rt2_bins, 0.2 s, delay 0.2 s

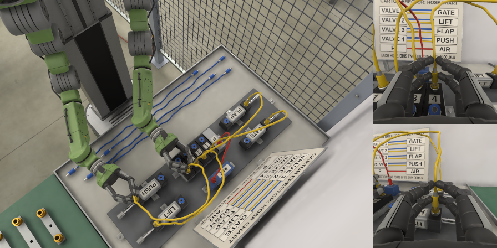R 626 -297 113, 98 17 4, 17 -98 0, 0, tips 18 -6 148, 18 9 148, -18 13 147, -18 -12 146. L 674 -82 113, 100 0 4, 0 -100 0, 1, tips 18 8 147, 18 -9 147, -18 -12 146, -18 13 146. Base. Camera 881 -294 1159, -29 28 -91, 67 74 1

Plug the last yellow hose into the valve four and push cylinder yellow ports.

0 128 128 124 128 129 128 255 128 131 126 128 124 125 128 124 125 128 132 125 128 128 123 128 129 128 255 128 125 126 128 132 125 128 132 125 128 124 125 128 128 128
